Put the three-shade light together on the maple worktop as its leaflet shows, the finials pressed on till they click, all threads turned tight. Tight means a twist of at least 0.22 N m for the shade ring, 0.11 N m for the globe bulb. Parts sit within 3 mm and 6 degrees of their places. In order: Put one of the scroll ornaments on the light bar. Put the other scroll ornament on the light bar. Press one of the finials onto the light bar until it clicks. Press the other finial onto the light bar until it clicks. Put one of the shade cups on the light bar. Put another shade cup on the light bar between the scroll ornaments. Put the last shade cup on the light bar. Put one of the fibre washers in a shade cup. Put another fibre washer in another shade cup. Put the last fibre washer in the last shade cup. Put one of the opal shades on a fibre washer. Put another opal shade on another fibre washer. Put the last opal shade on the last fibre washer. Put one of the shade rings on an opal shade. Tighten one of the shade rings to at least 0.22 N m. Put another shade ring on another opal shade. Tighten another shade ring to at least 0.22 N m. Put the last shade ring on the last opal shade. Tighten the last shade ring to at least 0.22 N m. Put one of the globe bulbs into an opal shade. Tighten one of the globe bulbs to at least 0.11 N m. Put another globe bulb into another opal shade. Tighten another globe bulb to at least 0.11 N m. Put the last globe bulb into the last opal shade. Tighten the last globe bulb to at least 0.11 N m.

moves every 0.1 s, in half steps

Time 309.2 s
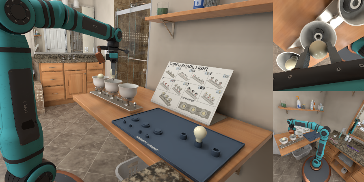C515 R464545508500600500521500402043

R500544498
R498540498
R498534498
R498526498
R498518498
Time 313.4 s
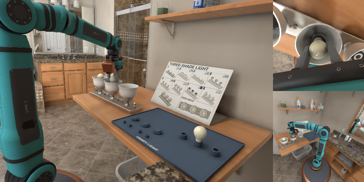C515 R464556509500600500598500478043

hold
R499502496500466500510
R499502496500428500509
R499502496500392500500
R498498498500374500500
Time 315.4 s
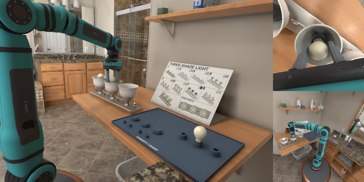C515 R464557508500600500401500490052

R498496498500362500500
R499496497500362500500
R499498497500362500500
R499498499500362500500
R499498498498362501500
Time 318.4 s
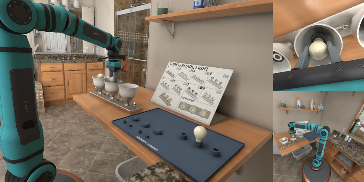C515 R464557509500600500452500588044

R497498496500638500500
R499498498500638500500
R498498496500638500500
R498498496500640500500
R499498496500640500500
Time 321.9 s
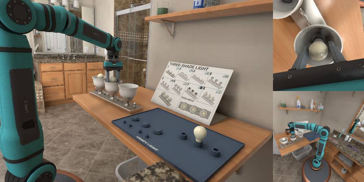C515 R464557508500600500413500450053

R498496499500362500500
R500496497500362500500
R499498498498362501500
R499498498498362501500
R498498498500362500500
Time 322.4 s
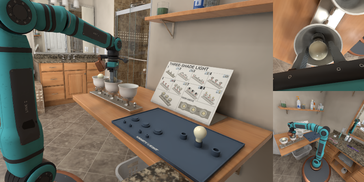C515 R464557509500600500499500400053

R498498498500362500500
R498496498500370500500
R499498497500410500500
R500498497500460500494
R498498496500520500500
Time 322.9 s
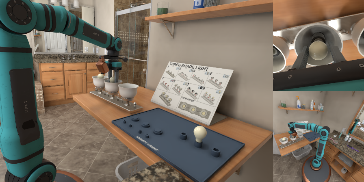C515 R464557508500600500571500430047

R499496499500566500494
R499498499500604500500
R500498497500624500494
R499498497500634500500
R499498498500638500494
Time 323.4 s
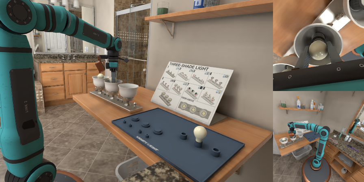C515 R464557509500600500509500400043

R500498496500640500500
R500498496500640500500
R499498496500640500500
R500498496500640500500
R499498496500640500500
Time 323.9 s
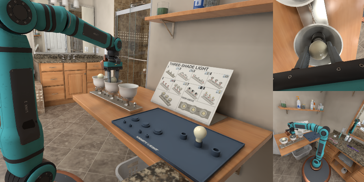C515 R464558509500600500418500443043

R498498496500640500500
R500498496500638500500
R499498496500638500500
R498498496500640500500
R499498496500640500500
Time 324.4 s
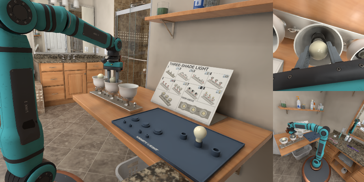C515 R464558509500600500409500542043

R498498496500640500500
R498498497500640500500
R498498496500640500500
R497498496500638500500
R499498498500638500500
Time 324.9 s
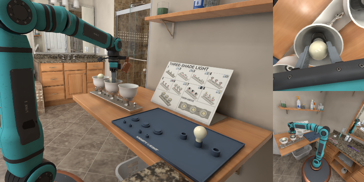C515 R464558509500600500492500600043

R498498498500638500500
R498498496500638500500
R499498496500638500500
R498498497500638500500
R499498499500640500500
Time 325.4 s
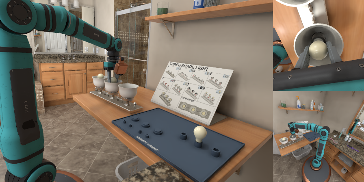C515 R464558508500600500582500557043

R499498497500640500500
R499498497500630500500
R498498498500592500500
hold
hold
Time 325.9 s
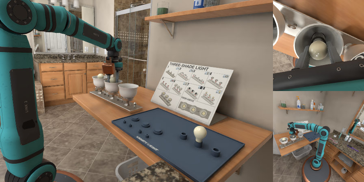C515 R464558508500600500598500479043

hold
hold
R500496498500466500510
R500496498500428500509
R500498498500392500500
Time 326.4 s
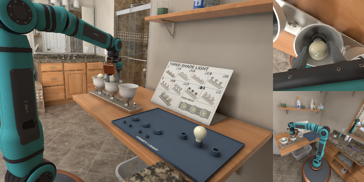C515 R464558508500600500600500495052

R498498498500374500500
R498498498500366500500
R499496497501364498500
R499496497501362498500
R497498497501362499500
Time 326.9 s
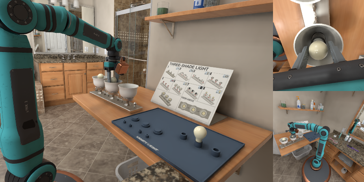C515 R464558508500600500559500581052

R498498497500362500500
R499498498500362500500
R500496498500362500500
R500498498500362500500
R498498498500362500500
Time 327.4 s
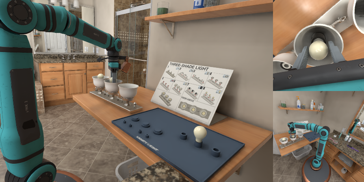C515 R464558509500600500460500592052

R499498497502362501500
R500496497502360501500
R499496496501362501500
R498496497500362500500
R497498499500370500500
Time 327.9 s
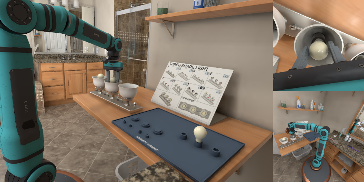C515 R464558508500600500401500511052

R498498498500410500500
R500498498500460500494
R499498498500512500500
R499498498500548500494
R499498498500584500500
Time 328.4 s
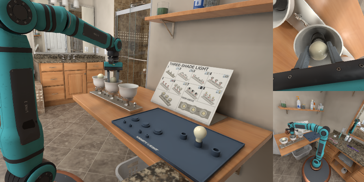C515 R464558508500600500401500484044

R498498498500614500494
R498498498500632500500
R500498498500638500494
R499498498500638500500
R499498498500638500500
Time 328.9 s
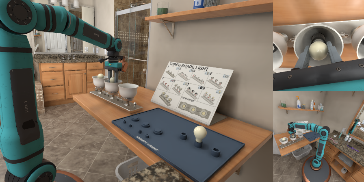C515 R464558508500600500428500570043

R500498497500638500500
R499498497500638500500
R499498497500638500500
R500498498500638500500
R500498498500638500500
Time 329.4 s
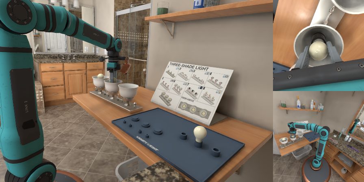C515 R464558509500600500524500597043

R499498496500632500500
R500498496500594500500
hold
hold
hold
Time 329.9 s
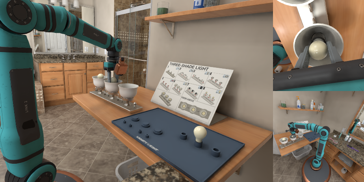C515 R464558508500600500575500566044

hold
R498498499498504499512
hold
hold
hold
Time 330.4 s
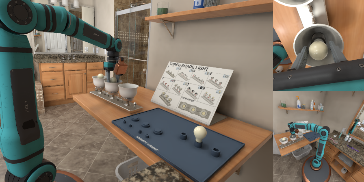C515 R464558509500600500576500565056

R498494496
R498476496
R500454497
R501430496502498501500
R504420493502496501500
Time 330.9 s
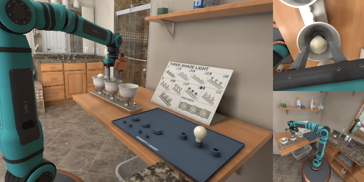C515 R464550508500600500576500565056

R513426479500492500500
R524446463500486500500
R543472439500476500500
R561490420500466500500
R573504404500460500500
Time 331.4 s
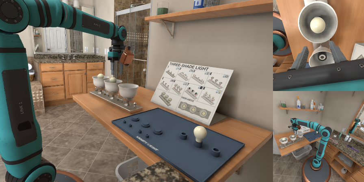C515 R472542497499600500564500576056

R578510395499456499500
R581512390500454497500
R582512390501454497500
R584514390499454498500
R584514391499454498500
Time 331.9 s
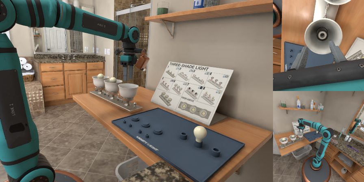C515 R490545475499600501535500594056

R584514389499454498500
R583514388499454498500
R583514390500454498500
R584514391498454498500
R584514390498454498500
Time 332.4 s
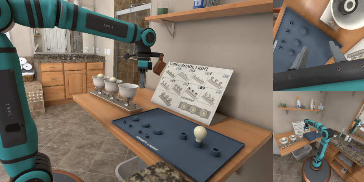C515 R509549451499600501501499600056

R583514390498454498500
R583514390500454498500
R585514392498454498500
R585514390498454498500
R584514390499454498500
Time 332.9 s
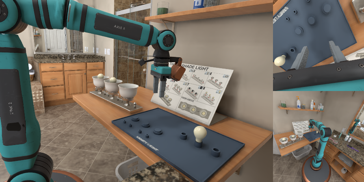C515 R527552428500600501467499594056

R583516390498454499500
R584516391498454499500
R585514392498454499500
R584514391498456499500
R582514394498456499500
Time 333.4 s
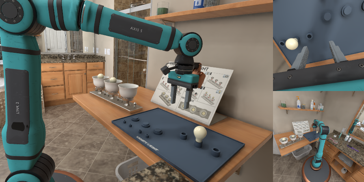C515 R545555404500600501437499578056

R579516396498458499500
R570518410498462499500
R557520425499468499500
R541518447499476499500
R526516466499484498500
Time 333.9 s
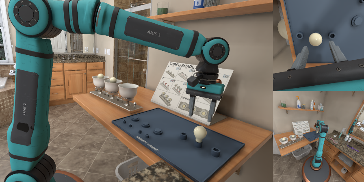C515 R559560387500600500420499560056

R512508483
hold
hold
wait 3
R497498502
R496498505
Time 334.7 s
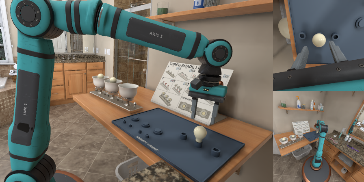C515 R560561386500600500418500558056

hold
hold
hold
R497514500
R498532501
R498550501
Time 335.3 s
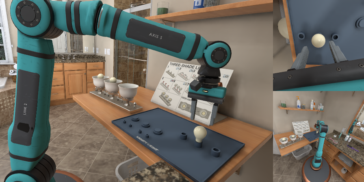C515 R560563386500600500418500558056

R498556501
R497552500
R497544500
R498532501
R498522501
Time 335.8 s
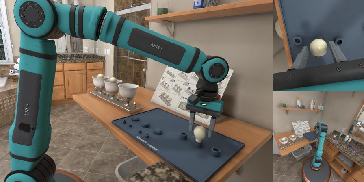C515 R560574386500600500418500558056

hold
hold
hold
R498498501500500500460
R498498501500500500460
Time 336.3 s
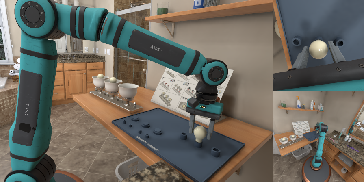C515 R560576386500600500418500558044

R498498501500500500460
R497498500500500500490
R497498500500500500490
R497498500500500500490
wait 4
R498478501
R497458502
R493434507500498500500
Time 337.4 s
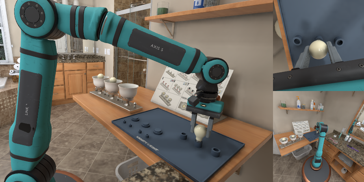C515 R560573386500600500418500558043

R486424515500494500500
R473426534500486500500
R458440556500476500500
R441454577500468500500
R431462591500460500500
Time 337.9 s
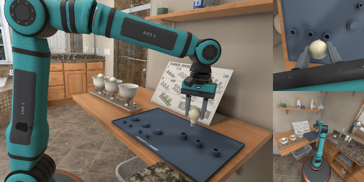C515 R554559395500600500412500547043

R424466600500456500500
R421466602501456502500
R420466605503456501500
R421466604502456501500
R420466605502456500500
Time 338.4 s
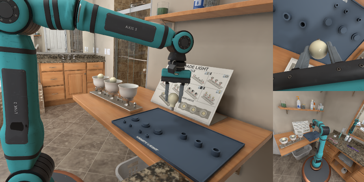C515 R537553417500600500401500516043

R422466604500456500500
R422466604502454500500
R421468602502454502500
R420468603502454502500
R420468604502456502500
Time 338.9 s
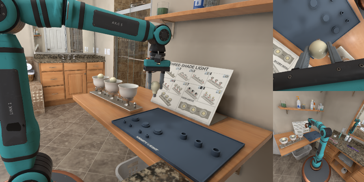C515 R520546439501600500402500482043

R420468603502456502500
R421466602502456500500
R421468603502456501500
R420470604502456501500
R422480602501456503500
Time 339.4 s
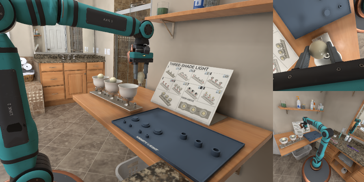C515 R503539462501600500413500451043

R426492598502458501500
R435506584502462501500
R446516569502468501500
R462518549502478501500
R476518532501486501500
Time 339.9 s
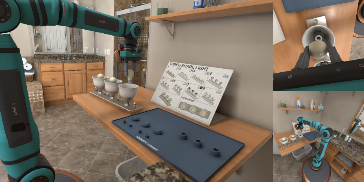C515 R490540479500600500429500430043

R486510514
R493504504
R497500500500500500500
R499498499
hold
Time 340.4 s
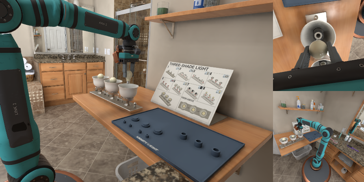C515 R489542481500600500431500428043

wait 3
R499496496
hold
hold
R500498497
hold
hold
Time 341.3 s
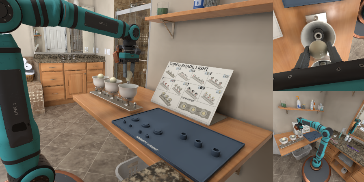C515 R489542481500600500431500428043

R499514499
R499530499
R499544499
R499546499
R499540499
